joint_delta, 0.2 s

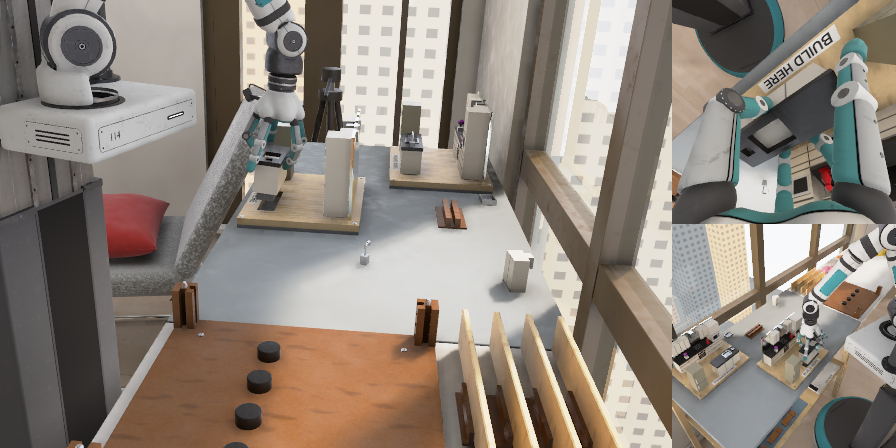R joints -47 19 130 2 37 29, 311 278 105, -8 -6 -100, 96 28 -9, 51, tips 0 -34 146, 94 -31 143, 19 27 146, -19 27 146, -99 -32 141. Torso joints 762. Base. Camera 927 -974 518, -33 87 -37, 93 36 4

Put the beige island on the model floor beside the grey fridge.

R502514500504486496486t500511496i505498496m496492497r503492497l498499498 B500500500
